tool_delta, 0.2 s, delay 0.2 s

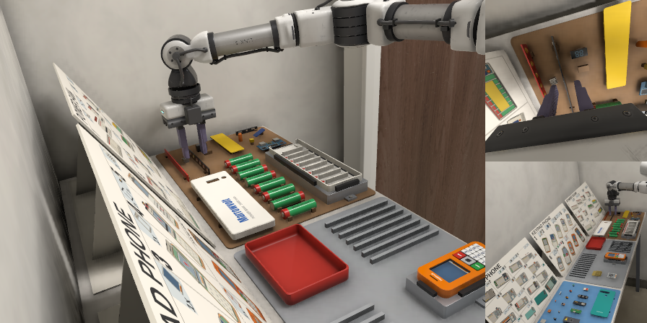R -149 376 881, 0 100 -1, 90 0 43, 32. Base. Camera 405, -4 43 90, 99 10 0

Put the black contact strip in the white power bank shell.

R501499506500500500468 B500500500
